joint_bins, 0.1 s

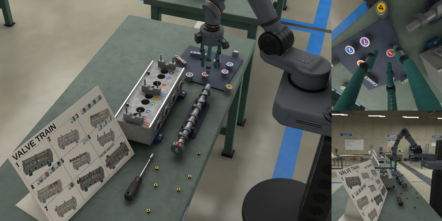R joints 19 2 29 127 -7 27 -38, 485 -158 72, 0 0 -100, -18 98 0, 52. Torso joints 756. Base. Camera 62 1521 1320, 26 -70 -66, -94 -35 1

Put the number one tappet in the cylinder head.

128 128 132 128 129 124 129 104 128 128 128 128
